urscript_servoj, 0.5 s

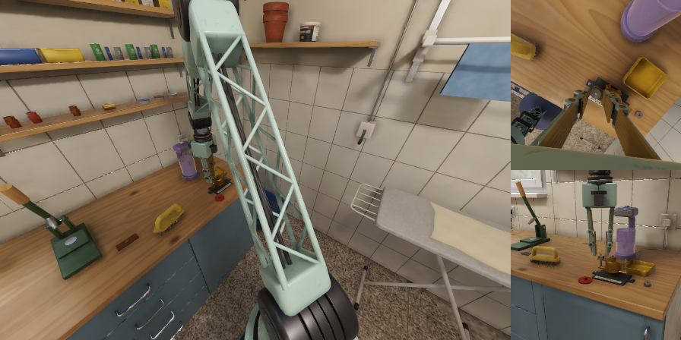R joints 23 37 104 -1 39 132, 725 -303 109, -1 0 -100, 43 -90 0, 36. Torso joints 147. Base. Camera 35 142 713, 51 -63 -58, -78 -63 0
servoj([0.4086, 0.6510, 1.8131, -0.0108, 0.6809, 2.3019])
rq_move(202)
set_torso([0.147])
set_base([0.000, 0.000, 0.0000])

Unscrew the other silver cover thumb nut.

servoj([0.4125, 0.6599, 1.8201, 0.0014, 0.6608, 2.3153])
set_base([0.000, 0.000, 0.0001])
